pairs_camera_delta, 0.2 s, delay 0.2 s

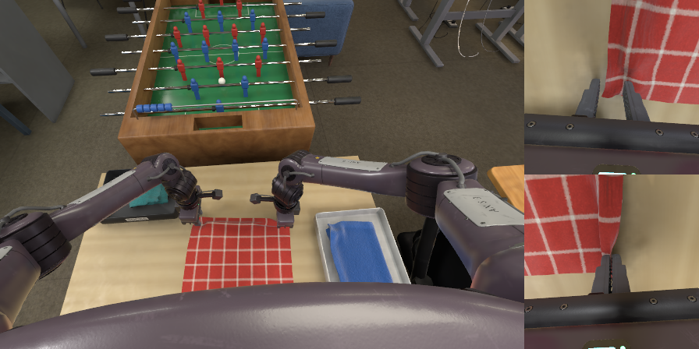R 66 153 831, 0 55 83, -2 -83 55, 2. L -214 144 840, 0 55 83, 1 83 -55, 30. Base. Camera 815, 0 -52 -85

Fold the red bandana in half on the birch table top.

R: position x=+0 y=+0 z=+0 rotation rx=-0.1 ry=+0.0 rz=+0.0 grip=-2 | L: position x=+3 y=-18 z=-20
